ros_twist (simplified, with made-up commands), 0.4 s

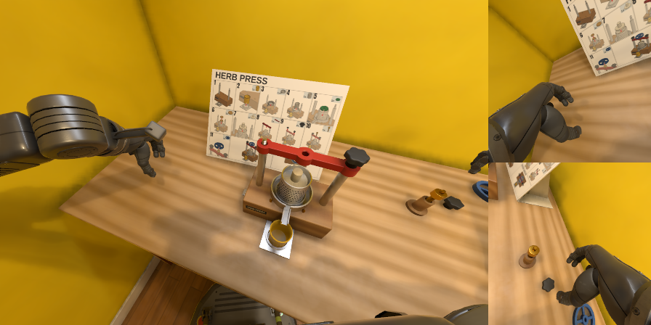R 297 -656 139, 0 0 -100, 94 34 0, 63, tips 15 8 124, 24 85 125, 6 86 125, -10 40 66, -22 39 60. L 418 201 144, 0 0 -100, -100 0 0, 52, tips 15 -13 125, 24 -80 126, 7 -80 125, -10 -40 66, -22 -40 60. Base. Head -5 45. Camera 103 -8 488, 65 -6 -76, -8 -100 0

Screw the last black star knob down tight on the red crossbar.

right_twist: {linear: {x: -0.004, y: -0.005, z: -0.076}, angular: {x: 0.00, y: 0.00, z: 0.00}}
right_gripper: {position: 0.063}
right_thumb: {thumb_x: 0.000, thumb_y: 0.000, thumb_z: 0.000}
right_index: {index_x: 0.000, index_y: 0.000, index_z: 0.000}
right_middle: {middle_x: 0.000, middle_y: 0.000, middle_z: 0.000}
right_ring: {ring_x: 0.000, ring_y: 0.000, ring_z: 0.000}
right_little: {little_x: 0.000, little_y: 0.000, little_z: 0.000}
left_twist: {linear: {x: 0.002, y: -0.001, z: -0.001}, angular: {x: 0.00, y: 0.00, z: 0.00}}
left_gripper: {position: 0.052}
left_thumb: {thumb_x: 0.000, thumb_y: 0.000, thumb_z: 0.000}
left_index: {index_x: 0.000, index_y: 0.000, index_z: 0.000}
left_middle: {middle_x: 0.000, middle_y: 0.000, middle_z: 0.000}
left_ring: {ring_x: 0.000, ring_y: 0.000, ring_z: 0.000}
left_little: {little_x: 0.000, little_y: 0.000, little_z: 0.000}
cmd_vel: {linear: {x: 0.000, y: 0.000}, angular: {z: 0.000}}
head: {pan: 0.00, tilt: 0.00}
